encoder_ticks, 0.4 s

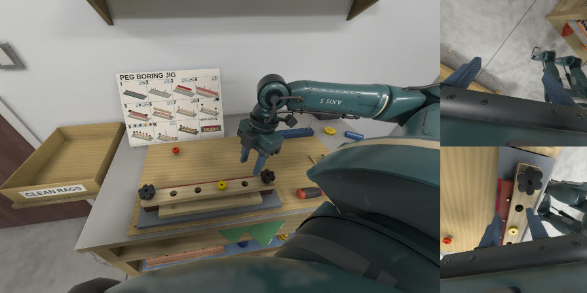R joints 78 87 -76 133 -84 86 -42, 309 -309 143, 0 13 -99, -100 4 0, 44. L joints 48 113 -32 108 110 -102 5, 271 513 289, 0 0 -100, 0 -100 0, 110. Torso joints 426. Base. Head -36 42. Camera 97 -49 500, 60 -44 -67, -59 -81 0
2933,3039,1187,3562,1094,3031,1573,44,2595,3333,1681,3272,3303,887,2101,110,426,0,0,2048,1640,2525

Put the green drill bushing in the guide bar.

2910,3212,1193,3506,1111,3033,1326,44,2596,3333,1681,3272,3303,887,2101,110,426,0,0,2048,1640,2525
